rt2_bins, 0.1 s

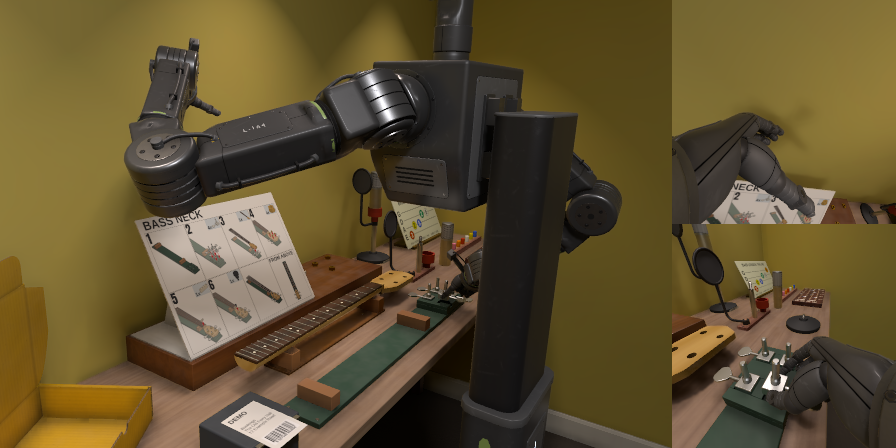R 188 -395 1, 64 3 -77, 5 -100 0, 13, tips 15 22 105, 14 57 105, 6 38 52, -9 36 47, -18 35 42. L 553 145 469, 13 -88 -46, -94 -25 23, 81, tips 13 10 103, 18 -89 104, 3 -89 105, -11 -90 102, -24 -88 86. Base. Camera -350 892 525, 56 -79 -24, -81 -59 3

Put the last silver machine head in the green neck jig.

0 128 128 127 127 129 128 255 128 128 128 128 128 128 128 128 128 128 128 128 128 128 128 128 128 128 128 128 128 0 128 128 128 128 128 128 128 128 128 128 128 128 128 128 128 128 128 128
